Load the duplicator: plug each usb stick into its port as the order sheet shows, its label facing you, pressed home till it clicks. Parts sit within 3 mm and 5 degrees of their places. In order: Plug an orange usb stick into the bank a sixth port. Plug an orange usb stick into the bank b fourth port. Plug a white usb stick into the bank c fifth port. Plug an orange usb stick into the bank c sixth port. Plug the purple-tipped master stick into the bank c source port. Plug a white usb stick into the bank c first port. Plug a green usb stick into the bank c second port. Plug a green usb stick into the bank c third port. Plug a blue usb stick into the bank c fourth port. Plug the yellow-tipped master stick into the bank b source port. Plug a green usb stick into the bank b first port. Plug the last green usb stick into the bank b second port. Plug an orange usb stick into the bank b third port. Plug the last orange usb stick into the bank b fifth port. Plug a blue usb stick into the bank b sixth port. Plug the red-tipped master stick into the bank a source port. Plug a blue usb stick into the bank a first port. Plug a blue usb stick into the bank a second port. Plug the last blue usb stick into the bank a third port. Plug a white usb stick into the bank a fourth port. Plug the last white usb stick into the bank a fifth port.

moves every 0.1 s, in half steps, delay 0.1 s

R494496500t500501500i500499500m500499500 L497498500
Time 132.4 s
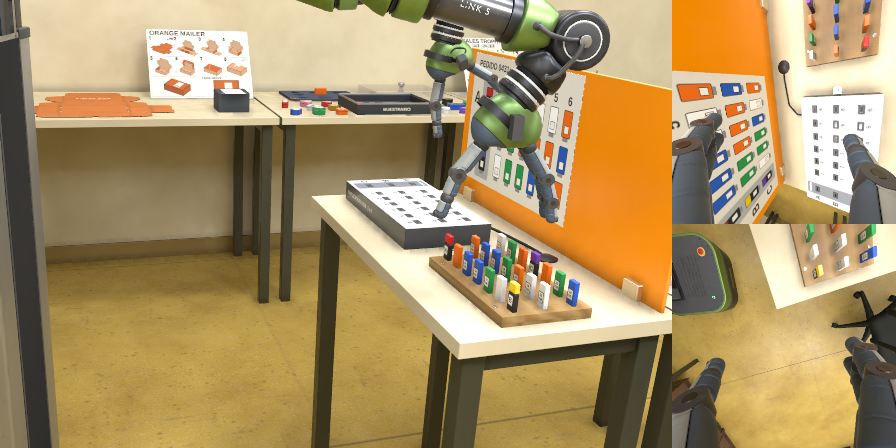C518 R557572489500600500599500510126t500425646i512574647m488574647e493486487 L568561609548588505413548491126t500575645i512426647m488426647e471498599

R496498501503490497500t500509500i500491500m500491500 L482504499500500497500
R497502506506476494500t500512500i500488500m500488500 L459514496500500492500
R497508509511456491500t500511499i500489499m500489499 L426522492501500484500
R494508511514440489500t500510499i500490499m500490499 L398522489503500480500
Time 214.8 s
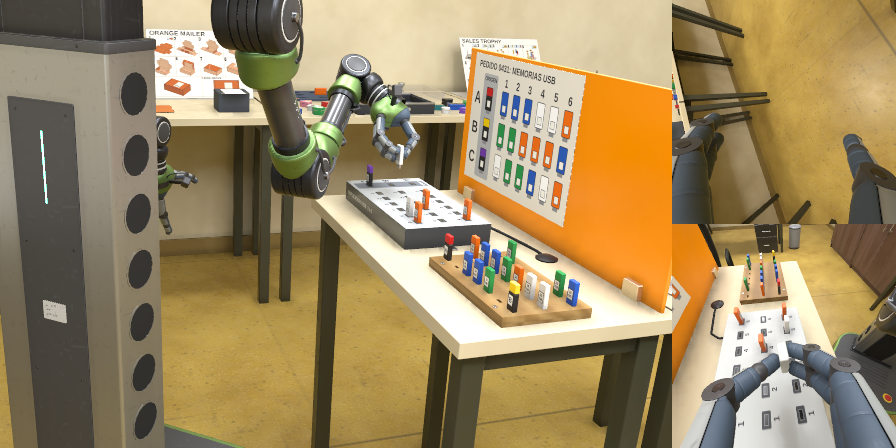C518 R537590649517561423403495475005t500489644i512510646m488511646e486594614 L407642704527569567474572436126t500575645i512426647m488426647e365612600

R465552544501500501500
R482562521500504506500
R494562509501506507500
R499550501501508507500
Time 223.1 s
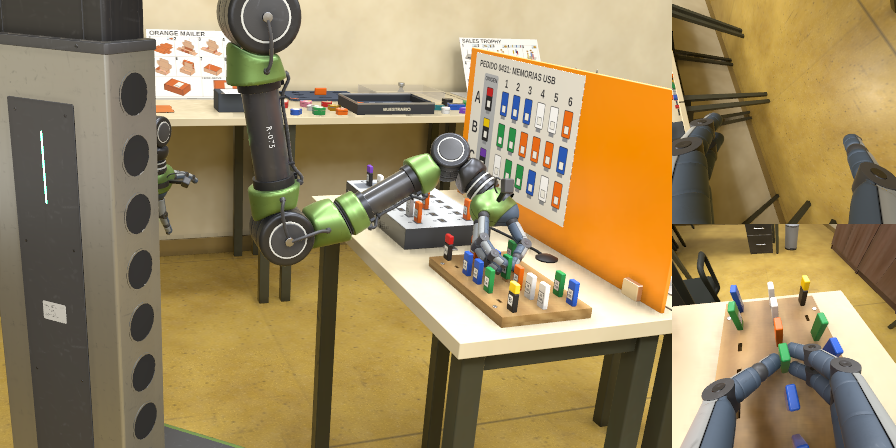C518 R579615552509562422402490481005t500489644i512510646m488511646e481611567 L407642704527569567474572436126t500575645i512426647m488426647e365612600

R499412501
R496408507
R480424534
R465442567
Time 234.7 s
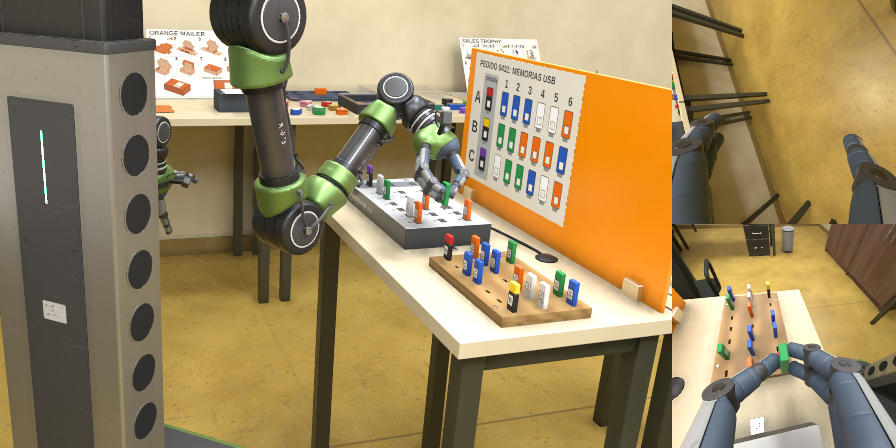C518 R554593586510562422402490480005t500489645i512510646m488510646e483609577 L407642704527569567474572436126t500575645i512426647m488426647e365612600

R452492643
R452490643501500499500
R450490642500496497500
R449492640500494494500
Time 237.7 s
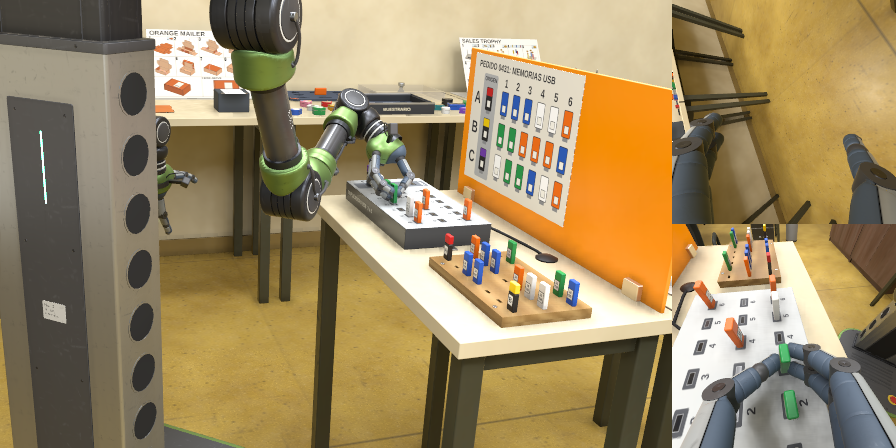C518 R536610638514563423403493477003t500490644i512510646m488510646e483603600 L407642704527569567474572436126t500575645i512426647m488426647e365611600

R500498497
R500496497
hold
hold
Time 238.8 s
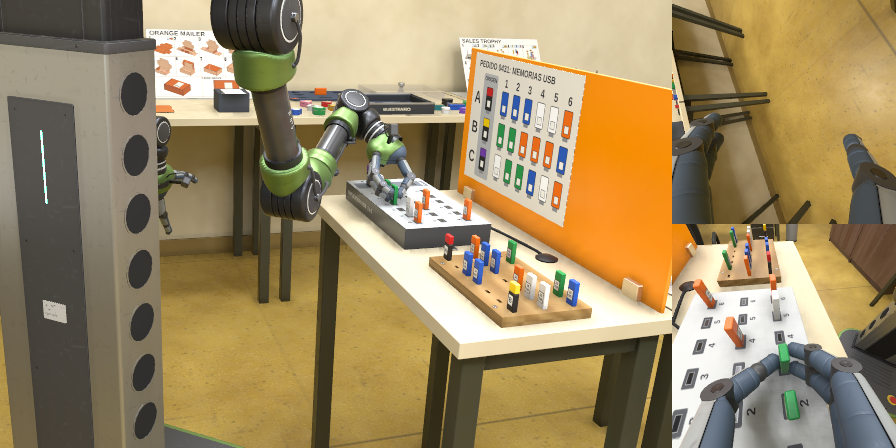C518 R536610638513563423403492477007t500487644i512512646m488512646e483603600 L407642704527569567474572436126t500575645i512426647m488426647e365612600

R499444499i500502500m500502500
R501428496t500499501i500503501m500503501
R510428479t500498502i500503501
R522436457t500498501
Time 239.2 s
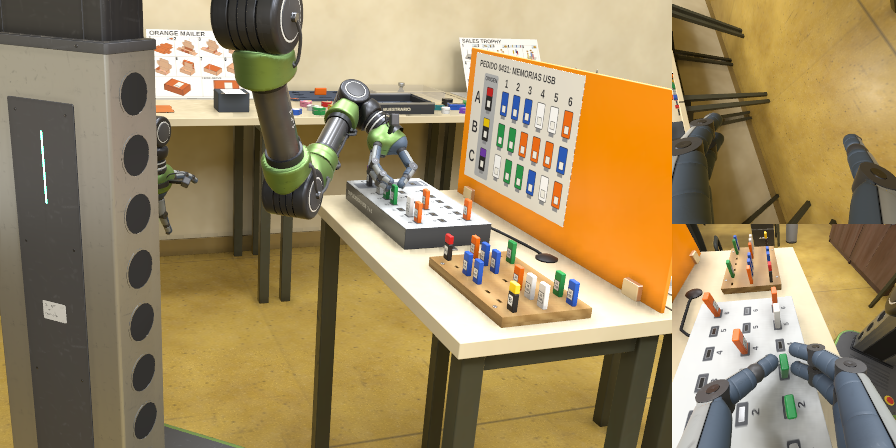C518 R536603638514563424403492477012t500485644i512514646m488514646e484602602 L407642704527569567474572436126t500575645i512426647m488426647e365612600

R540462425t500498501m500502500
R554484396499502501500i500501500m500501500
R564502378
R568510371t500499500
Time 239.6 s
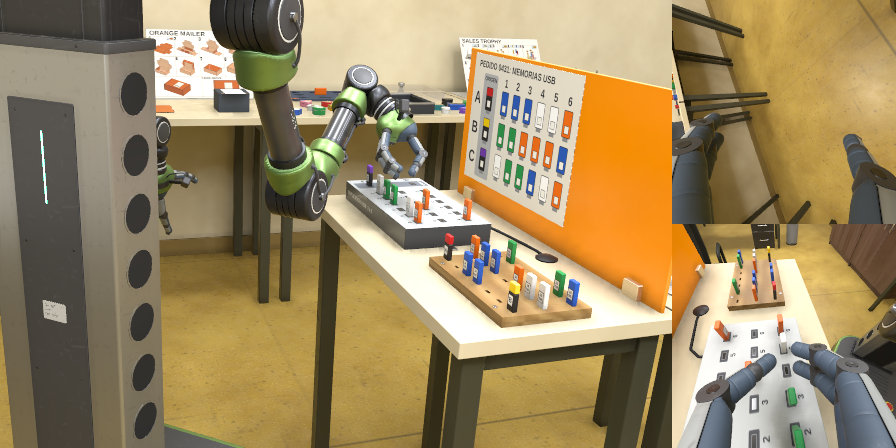C518 R542595628513563424403492477017t500483645i512516647m488517647e486603599 L407642704527569567474572436126t500575645i512426647m488426647e365612600

R570512369497502500500
R568514368
R568514368499504501500
R570514367
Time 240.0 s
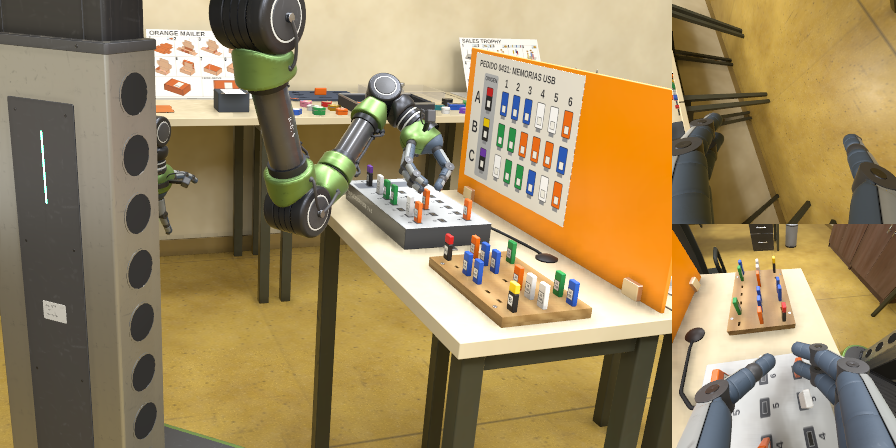C518 R553597608512563423403491478018t500482645i512517647m488517647e487607588 L407642704527569567474572436126t500575645i512426647m488426647e365612600

R570514367
R568516368499502499500
R564518375499502499500
R558526386
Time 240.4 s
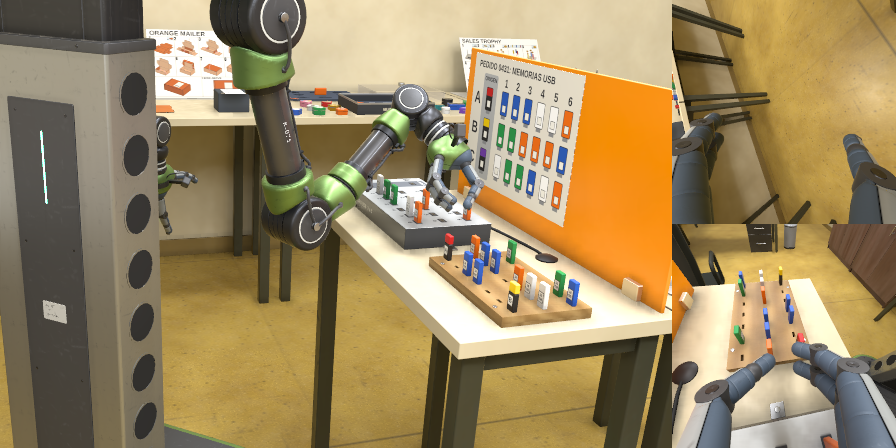C518 R564600587510563423403490480018t500482645i512517647m488517647e487609578 L407642704527569567474572436126t500575645i512426647m488426647e365612600

R546540413
R531556440500500500500
R515564467
R506564486
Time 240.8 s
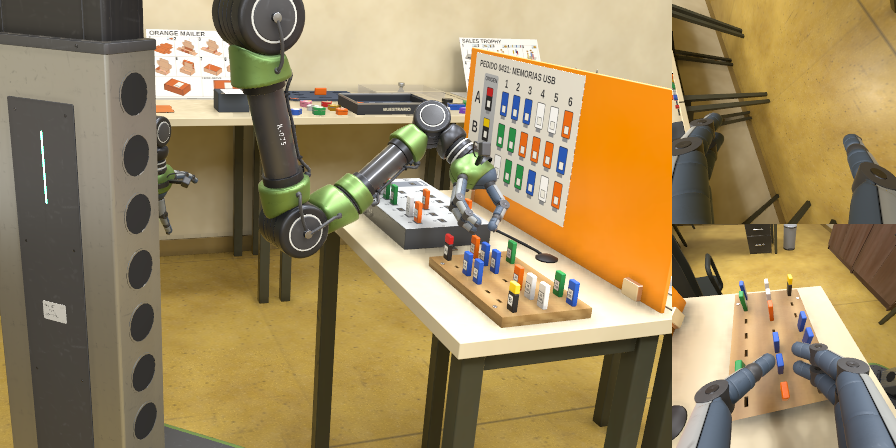C518 R572606571509562422402490481018t500482645i512517647m488517647e485610572 L407642704527569567474572436126t500575645i512426647m488426647e365612600

R500554494
R499538499
R499524499
hold
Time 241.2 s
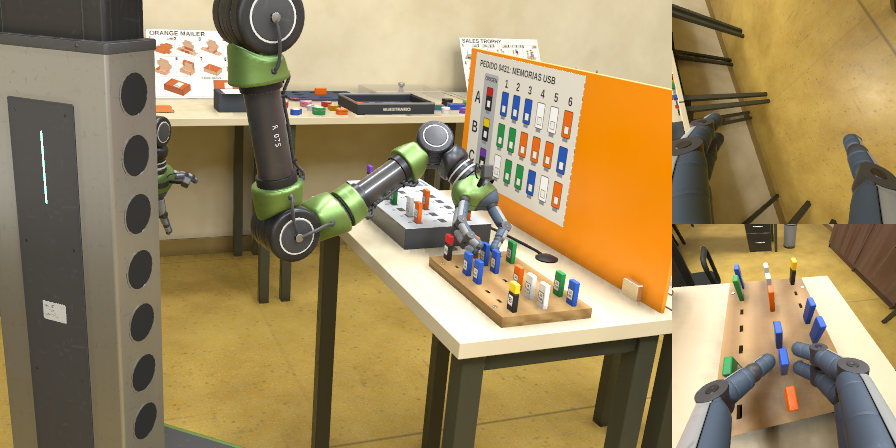C518 R573615570509562422402490481018t500482645i512517647m488517647e482610570 L407642704527569567474572436126t500575645i512426647m488426647e365612600

hold
hold
R499498499
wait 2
R499500499t500503499i500497499m500497499
Rt500503500i500497500m500497500
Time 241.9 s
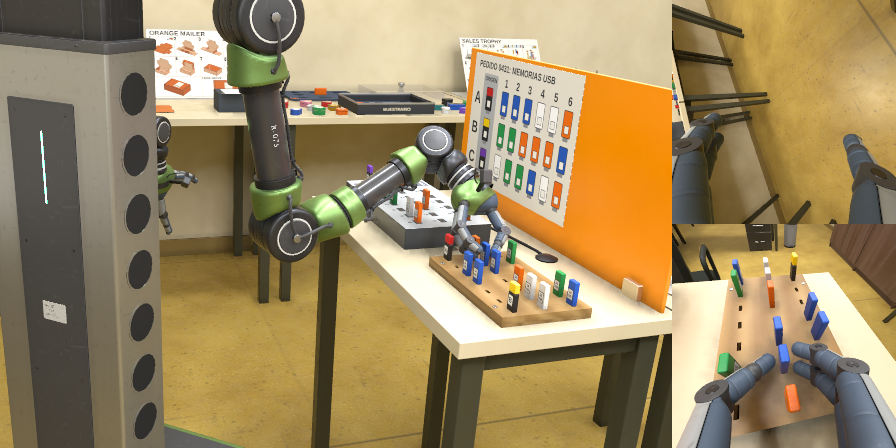C518 R573616570509562422402490481018t500482645i512517647m488517647e481611570 L407642704527569567474572436126t500575645i512426647m488426647e365612600

Rt500504500i500496500m500495500
Rt500504501i500496501
Rt500504500i500495500m500496500
Rt500502499i500498499m500498499
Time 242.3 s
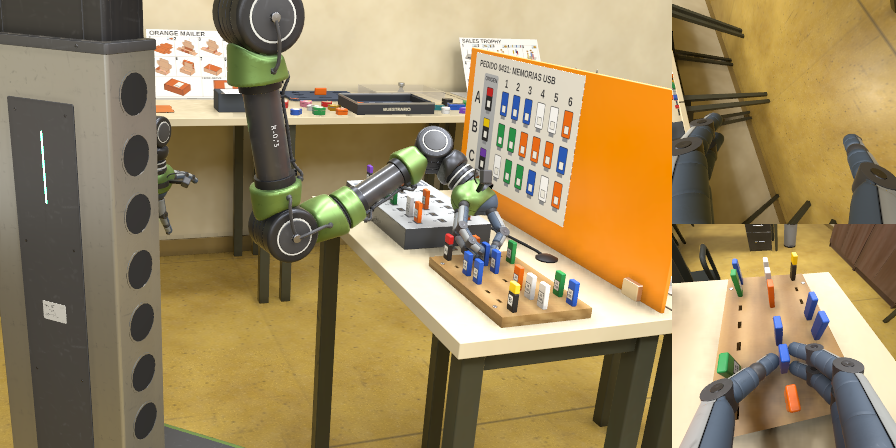C518 R573616570509562422402490481009t500487646i512512647m488512646e481611570 L407642704527569567474572436126t500575645i512426647m488426647e365612600

Rt500505497i500496498m500495498
Rt500508496i500494497m500493497
Rt500508497m500494498
hold
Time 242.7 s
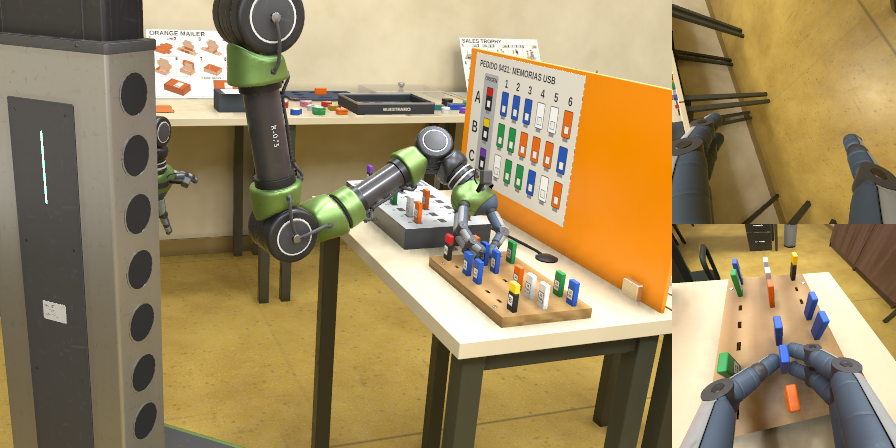C518 R573616570509562422402490481005t500488644i512511646m488510646e481611570 L407642704527569567474572436126t500575645i512426647m488426647e365612600

R499486499
R499468499
R500444500
R500428500
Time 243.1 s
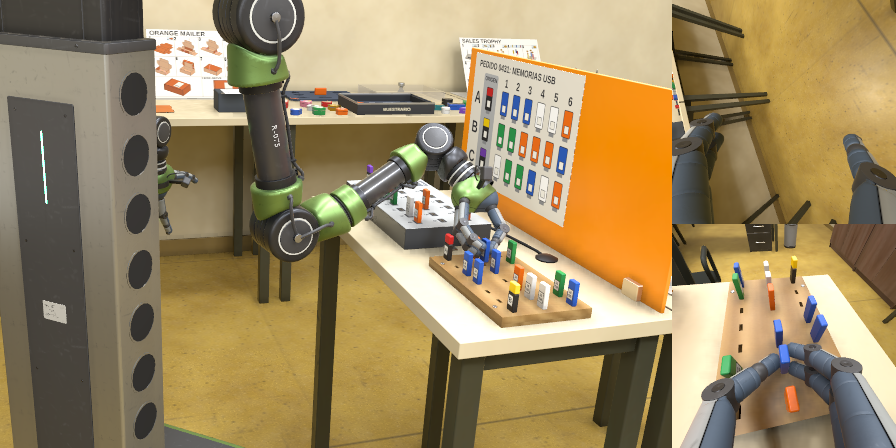C518 R573614570509562422402490481005t500489644i512511646m488510646e481610570 L407642704527569567474572436126t500575645i512426647m488426647e365612600

R497416503
R493414510
R476426536
R460444567
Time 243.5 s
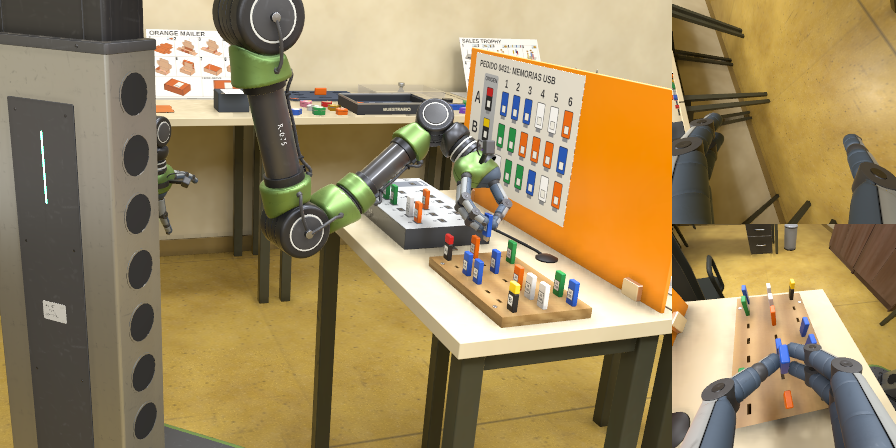C518 R573601571509563422402490481005t500489644i512511646m488510646e486609573 L407642704527569567474572436126t500575645i512426647m488426647e365612600

R441460594
R432472612
R426478621500500500500
R426482624
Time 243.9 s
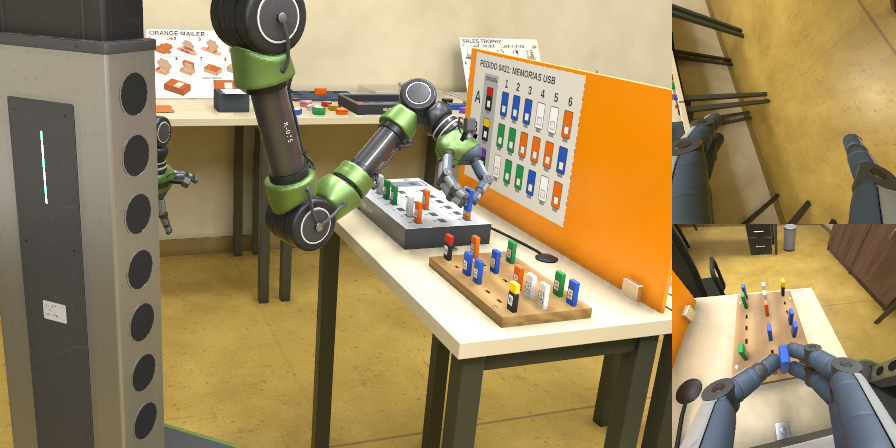C518 R564595585509562422402490480005t500489644i512511646m488510646e488608578 L407642704527569567474572436126t500575645i512426647m488426647e365612600

R426484626
R426484626
R425484625
R426484624500500500500
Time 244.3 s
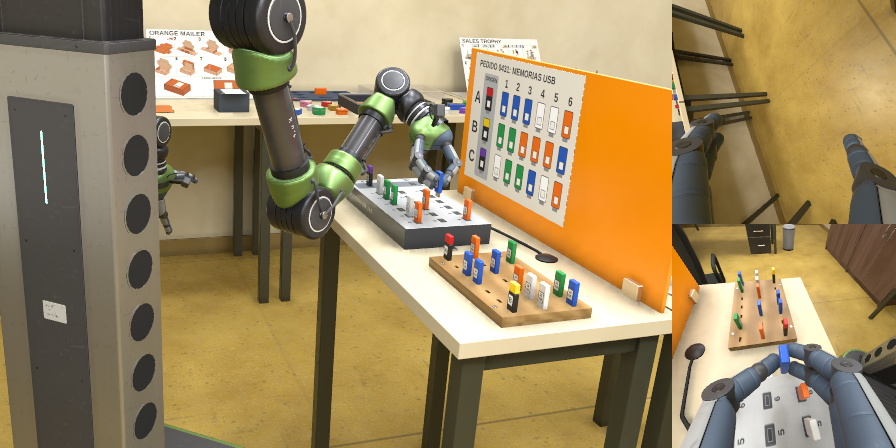C518 R553592606510562422402491480005t500489644i512511646m488510646e488606588 L407642704527569567474572436126t500575645i512426647m488426647e365612600

R427490617500498497500
R436502605501496496500
R453526577501498499500
R471548547501502501500
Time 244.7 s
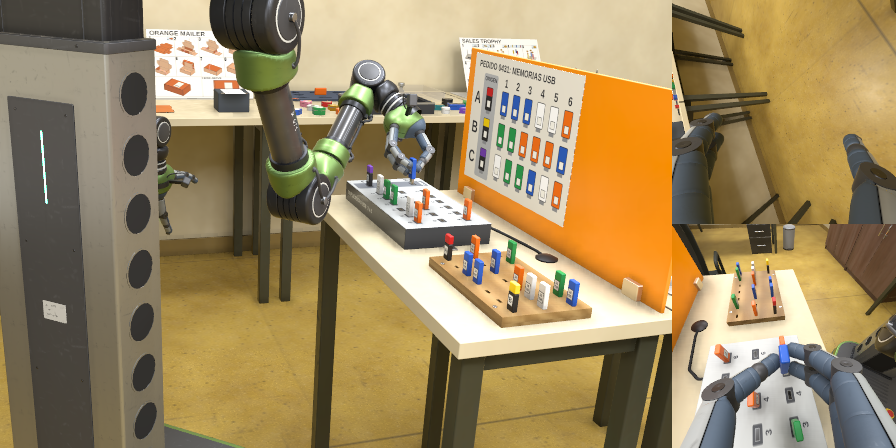C518 R542591624512562422403492479005t500489644i512511646m488510646e487603598 L407642704527569567474572436126t500575645i512426647m488426647e365612600

R485562521501504504500
R493562507
R497552503
R500538500
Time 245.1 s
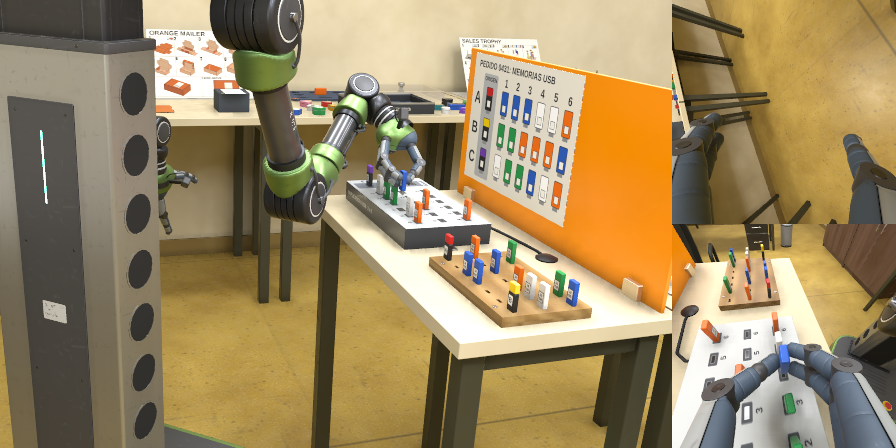C518 R540601628510562422402491480005t500489644i512511646m488510646e485603599 L407642704527569567474572436126t500575645i512426647m488426647e365612600

R499522499
hold
hold
hold
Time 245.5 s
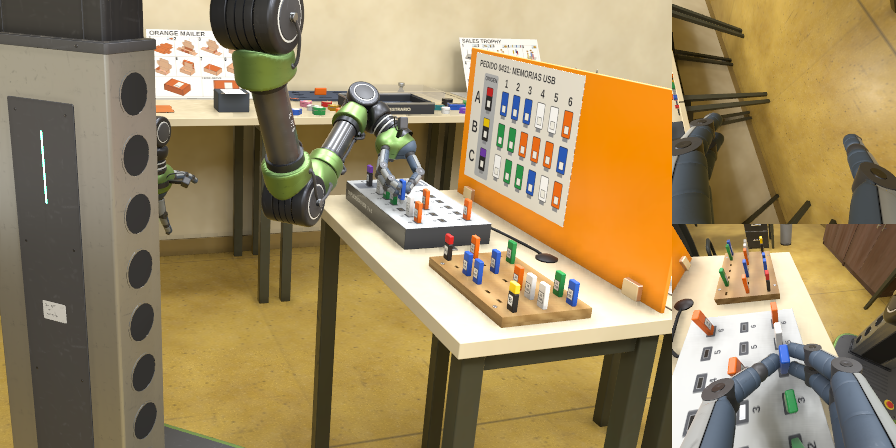C518 R540605629510562422402491480005t500489644i512511646m488510646e484604597 L407642704527569567474572436126t500575645i512426647m488426647e365612600

hold
R500508494503496500500t500509497i500493498m500491497
R500514492504492501500t500517492i500487495m500485493
R500518492t500523487i500481491m500480490
R501516493503494500500t500523487
